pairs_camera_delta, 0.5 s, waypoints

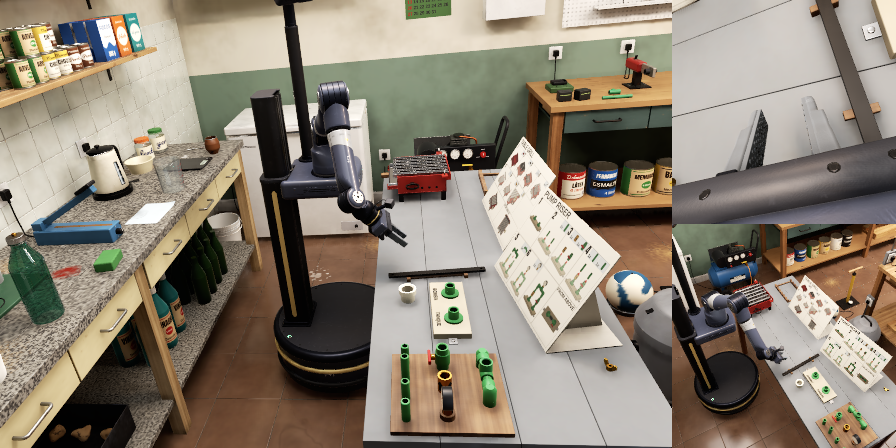R 218 49 1685, 77 55 34, -1 54 -84, 36. Base. Camera 914, -10 -89 -44

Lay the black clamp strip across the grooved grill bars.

position x=-64 y=+69 z=-49 rotation rx=-5.6 ry=+2.8 rz=-3.0 | base forward=+0 left=+0 turn_left=+0.0
